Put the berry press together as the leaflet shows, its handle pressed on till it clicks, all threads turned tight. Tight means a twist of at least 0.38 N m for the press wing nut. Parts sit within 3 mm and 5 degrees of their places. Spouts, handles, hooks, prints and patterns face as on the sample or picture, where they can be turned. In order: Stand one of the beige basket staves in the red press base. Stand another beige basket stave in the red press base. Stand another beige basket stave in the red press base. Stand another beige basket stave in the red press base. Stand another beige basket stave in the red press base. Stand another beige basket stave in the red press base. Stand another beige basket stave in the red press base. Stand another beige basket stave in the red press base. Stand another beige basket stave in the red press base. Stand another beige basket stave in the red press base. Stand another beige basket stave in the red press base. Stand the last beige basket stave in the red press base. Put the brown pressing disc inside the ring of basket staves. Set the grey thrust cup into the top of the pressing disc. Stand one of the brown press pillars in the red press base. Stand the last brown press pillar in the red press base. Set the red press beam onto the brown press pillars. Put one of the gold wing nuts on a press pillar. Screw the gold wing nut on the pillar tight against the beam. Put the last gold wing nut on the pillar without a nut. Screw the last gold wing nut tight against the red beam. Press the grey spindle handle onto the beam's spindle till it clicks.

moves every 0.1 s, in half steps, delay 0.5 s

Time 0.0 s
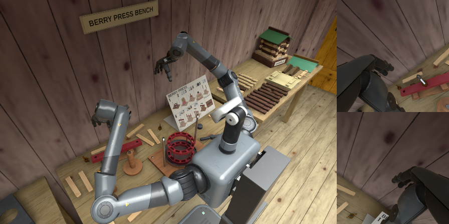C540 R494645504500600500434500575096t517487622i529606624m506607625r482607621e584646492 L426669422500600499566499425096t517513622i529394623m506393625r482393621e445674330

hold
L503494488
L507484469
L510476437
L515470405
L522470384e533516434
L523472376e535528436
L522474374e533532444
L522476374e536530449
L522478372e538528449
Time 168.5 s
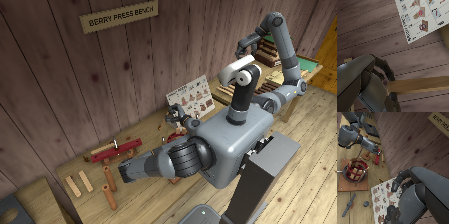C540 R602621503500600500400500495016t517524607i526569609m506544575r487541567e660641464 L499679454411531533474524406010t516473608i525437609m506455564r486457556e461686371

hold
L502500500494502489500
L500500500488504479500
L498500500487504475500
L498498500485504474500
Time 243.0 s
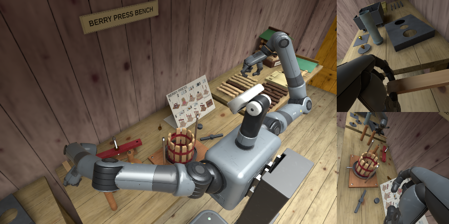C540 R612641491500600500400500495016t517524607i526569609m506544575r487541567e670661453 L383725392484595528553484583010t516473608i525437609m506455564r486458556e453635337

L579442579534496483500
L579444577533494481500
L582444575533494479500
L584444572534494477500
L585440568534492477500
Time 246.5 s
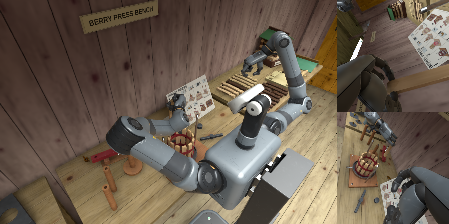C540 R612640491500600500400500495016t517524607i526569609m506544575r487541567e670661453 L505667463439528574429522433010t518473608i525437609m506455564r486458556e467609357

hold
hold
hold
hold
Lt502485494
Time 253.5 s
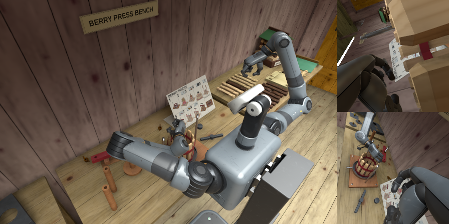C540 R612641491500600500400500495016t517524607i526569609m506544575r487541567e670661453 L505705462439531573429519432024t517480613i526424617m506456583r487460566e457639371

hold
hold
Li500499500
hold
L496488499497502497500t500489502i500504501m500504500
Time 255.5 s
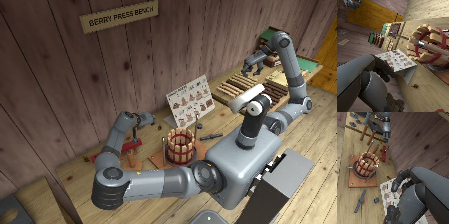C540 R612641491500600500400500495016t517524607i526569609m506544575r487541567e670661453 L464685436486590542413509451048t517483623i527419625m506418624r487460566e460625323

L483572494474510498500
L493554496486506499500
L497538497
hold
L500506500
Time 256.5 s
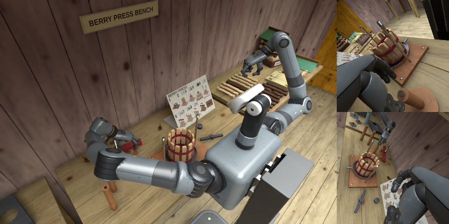C540 R612641491500600500400500495016t517524607i526569609m506544575r487541567e670661453 L445712425500600500405500468051t517487623i527420625m506419624r487460567e453635347

L500540500
L502532500
L502528500
L500516500
hold
hold
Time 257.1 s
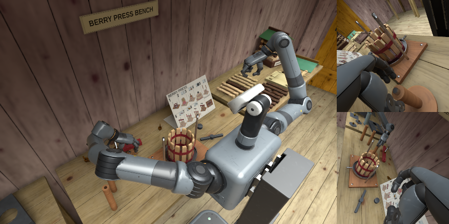C540 R611641492500600500400500495016t517524607i526569609m506544575r487541567e670661453 L445721426501600499405500468051t517487623i527420625m506419624r487460567e452639350

Lt500497500i500503500m500503500
Lt500495500i500505500m500505500
Li500505500m500505500
Lt500496500i500505500m500505500
Lt500496500i500505500m500505500
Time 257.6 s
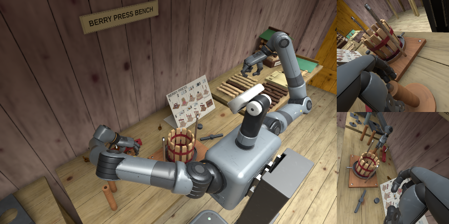C540 R611641492500600500400500495016t517524607i526569609m506544575r487541567e670661453 L445726426501600499405500468051t517487623i527420625m506419624r487460567e452641351

Li500505500m500505500
L500500500t500497500i500505500m500505500
Lt500497500i500505500m500505500
Lt500496500i500505500m500505500
Lt500496500i499505500m500505500
Lt500499500i500501500m500501500
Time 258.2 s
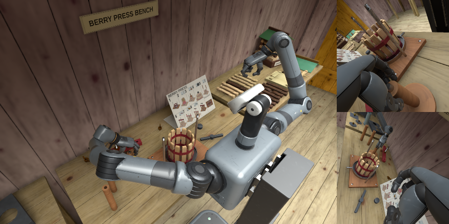C540 R612641492500600500400500495016t517524607i526569609m506544575r487541567e670661453 L445726426500600499405500468036t517480623i526428625m506427624r487460567e452641351

Lt501492498i500504498m500503498r500500498
Lt501483496i499508497m500506497r500500497
Lt502479495i499511497m500509497r500500497
Lr500500497
Lt502480495i499511497m500509497r500500497
Lr500500497
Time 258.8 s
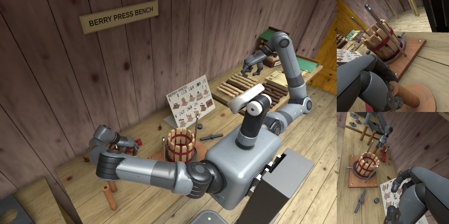C540 R612641492500600500400500495016t517524607i526569609m506544575r487541567e670661453 L445726426500600499405500468028t517478623i525433625m506433625r487460567e452641351

Lr500500497
hold
L500496500r500499497
L500478500
L502452500
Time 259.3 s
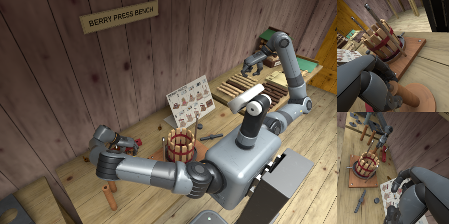C540 R612641492500600500400500495016t517524607i526569609m506544575r487541567e670661453 L445726426500600499405500468026t516476623i525434625m506434624r487460561e452641351

L503420505r500499499
L508394510
L516382522e515450497
L524382532
L530394541500506500500
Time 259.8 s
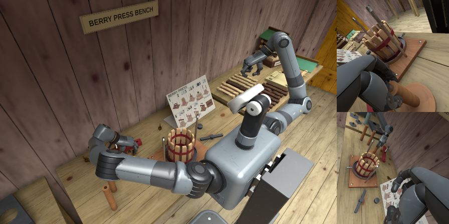C540 R611641492500600500400500495016t517524607i526569609m506544575r487541567e670661453 L445721426500600499405500468026t516476623i525434625m506434624r487459558e452639350

L535410545500514500500
L543424546498526500500
L553430549498538500500
L570436554500546500500
L586440556500550500500e537480584
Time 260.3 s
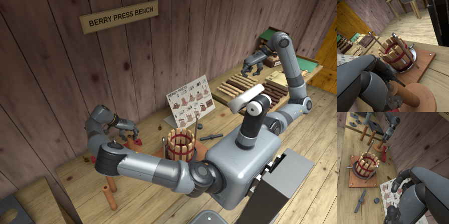C540 R612641491500600500400500495016t517524607i526569609m506544575r487541567e670661453 L450692433500600500405500469026t516476623i525434625m506434624r487458557e456628350

L599448551500554500500e543480581
L611458543500554500500e547484574
L619472528500554500500e544486561
L622482513500554500500e543482548
L618492495500550500500
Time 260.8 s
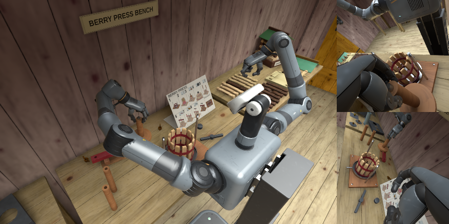C540 R611641492500600500400500495016t517524607i526569609m506544575r487541567e670661453 L466673447500600499400500505026t516476623i525434625m506434624r487458557e462623369

L610500483500548500500
L595506476500542500500
L579514475500536500500
L558528478500522500500
L536540483500510498500t503480494r500499499
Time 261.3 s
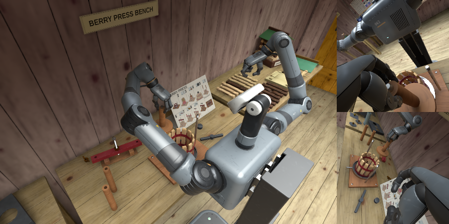C540 R612641492500600500400500495016t517524607i526569609m506544575r487541567e670661453 L498666453499600499415500553026t516476623i525434625m506434624r487458557e474618384

L517540489500504498500
L503532497
L498520500
hold
hold
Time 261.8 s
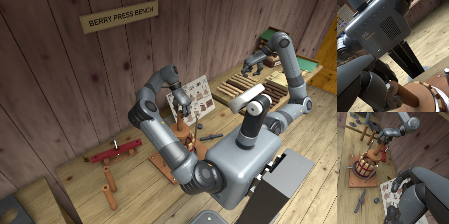C540 R612641492500600500400500495016t517524607i526569609m506544575r487541567e670661453 L518673447499600499433499574026t516476623i525434625m506434624r486458557e478617388

hold
L501510496
L501524494e498502500
L501536496e498506502
L500540498e497512505
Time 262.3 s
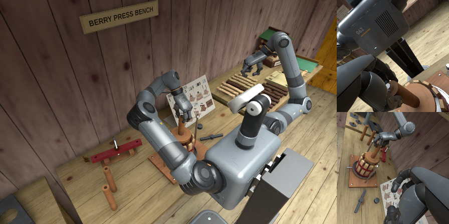C540 R611641492500600500400500495016t517524607i526569609m506544575r487541567e670661453 L518677447499600500433500575026t517476623i525434625m506434624r486457556e477618388

L500542500e496516507
L500538500
L500528500
L500518498
L500508498
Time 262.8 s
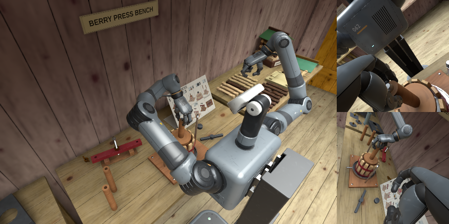C540 R611641492500600500400500495016t517524607i526569609m506544575r487541567e670661453 L518685446499600500433500575026t517476623i525434625m506434624r486457556e476620389

hold
hold
L500526500
L500552502
L498564502498500500500
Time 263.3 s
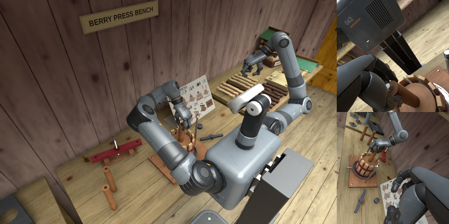C540 R611641492500600500400500495016t517524607i526569609m506544575r487541567e670661453 L518692446499600500433500575026t517476623i525434625m506434624r486457556e476623390

L498562502
L500562502500500498500
L500558500
L498544500
L500528500
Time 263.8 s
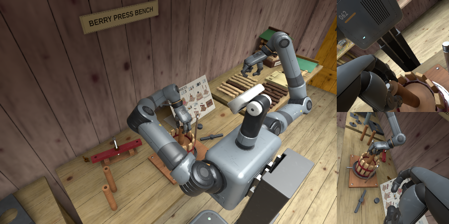C540 R612641492500600500400500495016t517524607i526569609m506544575r487541567e670661453 L518701446499600499433500575026t517476623i525434625m506434624r486457556e475628392

L500520500
L500518500
L500518498e503504505
L500516498e503504505
L500508500e503504505
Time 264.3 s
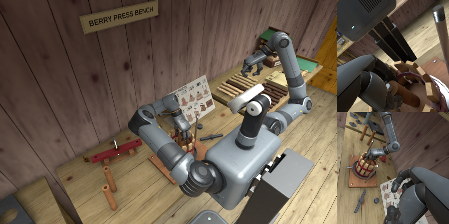C540 R611641492500600500400500495016t517524607i526569609m506544575r487541567e670661453 L518715447500600499433501575026t517476623i525434625m506434624r486457556e475635395

L500502500e502502502
Le502500502
hold
Lt502485497i499508498m500507498
Lt501495499i500503499m500502499
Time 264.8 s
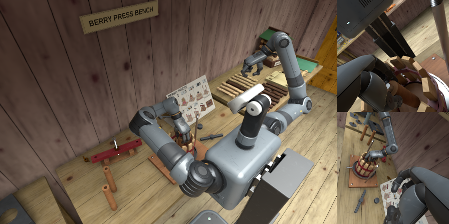C540 R612641492500600500400500495016t517524607i526569609m506544575r487541567e670661453 L518719447500600499433501575026t517476623i525434625m506434624r486457556e475637396

Lt500501500i500499500m500499500
Lt500501500i500499500
Lt500501500i500498500m500498500
Lt500502500i500497500m500497500
Lt500505500i501493500m500493500r500501502
Lt500506500i501492500m500492500r500501505
Lt500503500r500501505
Lr500501505
Lr500501505
Lr500501505
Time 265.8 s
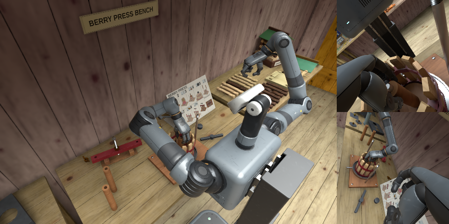C540 R612641492500600500400500495016t517524607i526569609m506544575r487541567e670661453 L518719447500600499433501575033t517480623i526430625m506431624r486457556e475636396

hold
hold
Rt500500501i500502502m500500501
Rt500494508i501509510m500501512
Rt499481515i502523515m500515534
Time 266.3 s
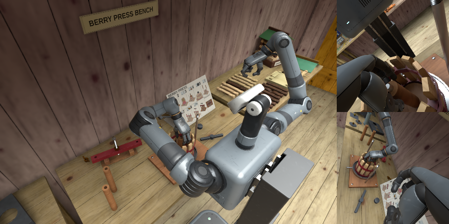C540 R612641492500600500400500495016t517524607i526569609m506544575r487541567e670661453 L518719447500600499433501575044t517484623i526423625m506423624r487459564e475636396

Rt500472513i502529511m500545545
Rt500472506i502523503m500557534
Rt501483500m500544514
Ri501506499m500524501
Rt500496499m500509499
hold
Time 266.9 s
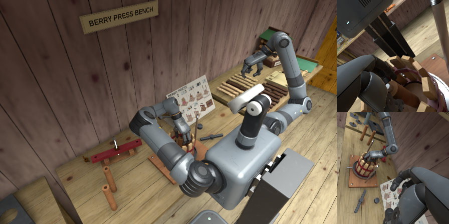C540 R612641492500600500400500495041t516511620i527587624m506551601r487541567e670661453 L518719447500600499433501575044t517484623i526423625m506423624r487460567e475636396

Rt500499500
Ri500498501
R499504512500502502500t500506502i499489502m500494500 L500486500
R499510531497504503500t500511502i498484501m500488500e506486493 L500464500
R495532552495506505500t500512501m500488500e508486490 L498440498498492500500
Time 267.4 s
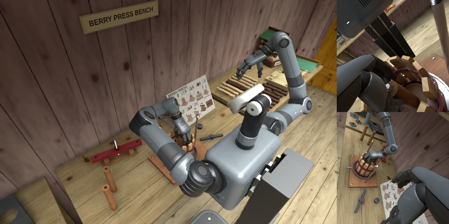C540 R612641492500600500400500495096t517487622i529606623m506607625r487541567e670661453 L518719447500600499433501575044t517484623i526423625m506423624r487460567e475636396

R491562570492508507500t500512500i499491499m500488500e506500493 L493424492498480500500
R484586574492506507500t500510500m500489500e503510497 L481414485500468500500
R475600568495504505500t500503500m500498500e503510497 L467408474500458500500
R465608558497502503500t500512500i499492500m500494499r500500498 L450410458500452500500
R459612546498500502500t500501500i500498500m500499500r500499500 L433412442500448500500
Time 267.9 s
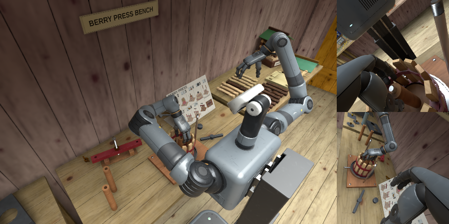C540 R611644498498600498400497497079t517497624i528591625m506596625r487541567e671659451 L518712447500600499432501573044t517484623i526423625m506423624r487460567e474633394

R451612534498496502500t500510499i500495500m500494499r500500499 L421418433500444498500
R445612527500494500500t500498499i500503500m500500501r500500501 L415428430498444500500e475472363
R438612519502492498500t500498500 L412438427498446500500e487484366
R434612510502490498500m500501500e482500525 L410444427498446500500e495498366
R430610503504488499500e477502530 L406448424498444500500e501502429
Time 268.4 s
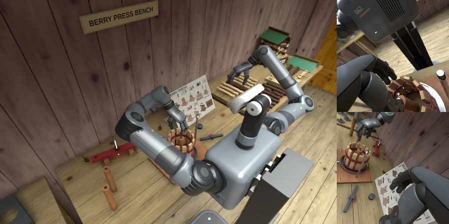C540 R603671515493599491400493501057t517510624i527582624m506586624r487540566e671661452 L507688438500600499409500541044t517484623i526423625m506423624r487460567e465620371

R425608496504486499500e472500535 L404452423500444500500e511522377
R423606489506484499500e467514538 L405456420502444500500e510522426
R420602482506482499500e463544537 L404462417500444500500e521542396
R417596477509480498500 L403462419500444502500
R418596472509480498500 L401468419500444502500
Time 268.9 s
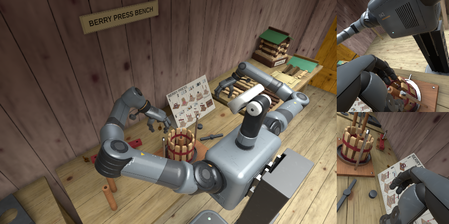C540 R587701519495599490400495493059t517509624i527585624m506585624r487540567e666660458 L483671418501600499401501489044t517484623i526423625m506423624r487460567e461617334

R426582473508482500500 L408472426498448502500
R440568474506484501500 L415480430498454500500
R457550480506488501500 L427488441500462500500
R472536488504494501500 L439498450500470502500
R485520493502496500500 L455508463498480502500
